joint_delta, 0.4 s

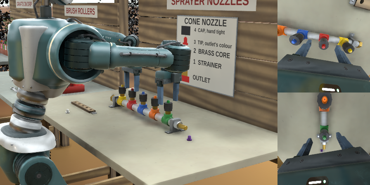R joints 86 19 -88 81 -94 90 139, 506 -52 122, 0 0 -100, 97 22 0, 80. L joints 99 44 -106 91 -84 80 -137, 506 234 124, 0 0 -100, 4 100 0, 79. Torso joints 396. Base. Camera -441 -1351 499, 52 83 -21, 85 -53 0

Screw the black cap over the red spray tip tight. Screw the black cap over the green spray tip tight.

R550616520679556543565500 L597587503673538556580500 T497 B500500500
